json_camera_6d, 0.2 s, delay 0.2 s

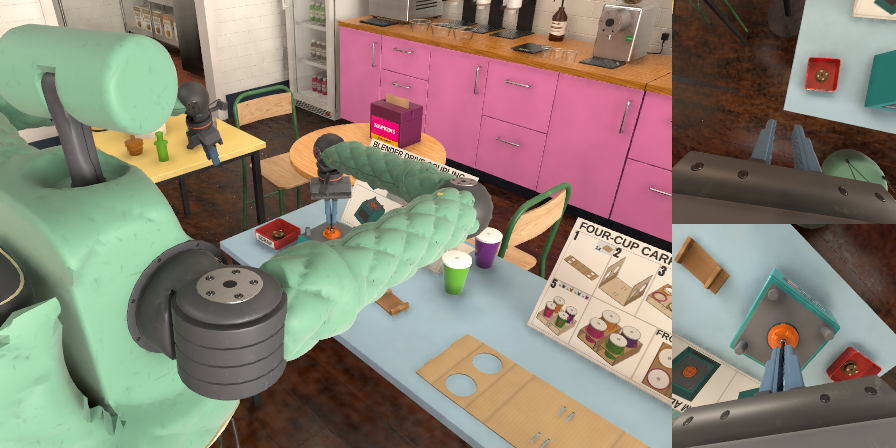R -13 -16 1528, 1 86 51, -100 4 -4, 4. L -357 -191 1567, 9 65 75, 63 55 -55, 24. Base. Camera 946, -1 -86 -51
{"right": {"position": [-0.013, -0.016, 1.528], "rotation": [0.050, 0.509, -0.859, -0.999, 0.036, -0.037], "gripper": 0.004}, "left": {"position": [-0.357, -0.191, 1.567], "rotation": [0.770, -0.523, 0.366, 0.632, 0.546, -0.550], "gripper": 0.024}, "base": [0.000, 0.000, 0.000]}

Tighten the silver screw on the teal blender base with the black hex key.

{"right": {"position": [-0.010, -0.014, 1.528], "rotation": [-0.626, 0.408, -0.664, -0.780, -0.312, 0.543], "gripper": 0.000}, "left": {"position": [-0.357, -0.191, 1.567], "rotation": [0.770, -0.523, 0.366, 0.632, 0.546, -0.550], "gripper": 0.024}, "base": [0.000, 0.000, 0.000]}
